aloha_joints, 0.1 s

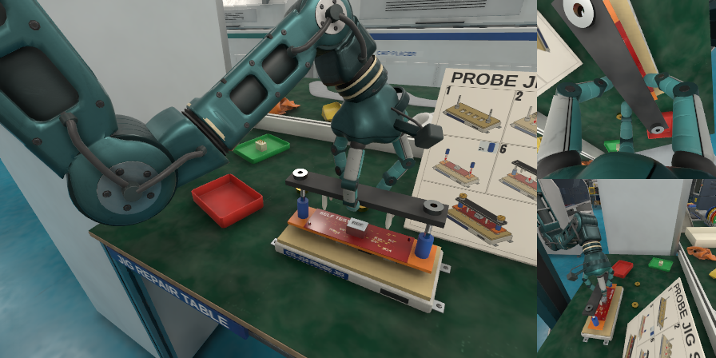R joints 31 10 109 -21 -85 -151, 404 -240 140, 0 0 -100, -42 91 -1, 48, tips 0 -30 152, 32 19 153, -26 15 152. Torso joints 766. Base. Camera 9 -303 408, 73 42 -53, 46 -89 -8
[0.536, 0.183, 1.907, -0.375, -1.485, -2.627, 0.32, 0.000, -0.030, 0.152, 0.032, 0.019, 0.153, -0.026, 0.015, 0.152, 0.766, 0.000, 0.000, 0.000]

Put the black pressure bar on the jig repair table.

[0.534, 0.126, 1.948, -0.376, -1.473, -2.621, 0.22, 0.001, -0.025, 0.151, 0.019, 0.010, 0.149, -0.018, 0.015, 0.150, 0.766, 0.000, 0.000, -0.001]
